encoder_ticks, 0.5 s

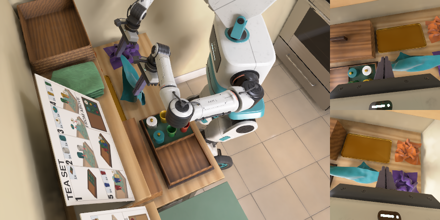R joints 119 37 -122 99 92 -51 41, 590 -152 189, 45 17 -88, 34 -94 0, 2. L joints 102 23 -95 108 -107 94 -75, 500 87 189, 45 16 -88, 34 -94 1, 2. Torso joints 288. Base. Camera 435 778 1230, -5 -49 -87, -100 6 3
3407,2468,659,3172,3099,1469,2519,2,3210,2306,968,3281,830,3112,1195,2,288,0,0,2048

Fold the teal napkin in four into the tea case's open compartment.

3361,2453,647,3153,3109,1463,2503,3,3160,2309,952,3272,831,3080,1196,2,287,0,0,2048
